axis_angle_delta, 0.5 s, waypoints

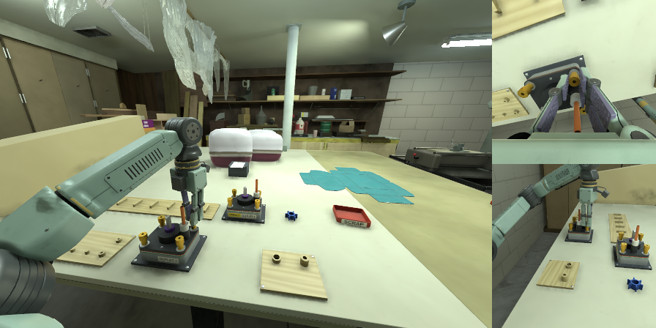R 693 -47 93, 0 0 -100, -72 -69 0, 18. Base. Camera 243 -35 375, 89 -36 -28, -37 -93 0

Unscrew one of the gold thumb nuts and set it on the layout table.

position: -0.1 0.0 0.2; rotation: 0.00 0.00 1.00 61.6; gripper: 1.2
base: 0.0 0.0 0.0
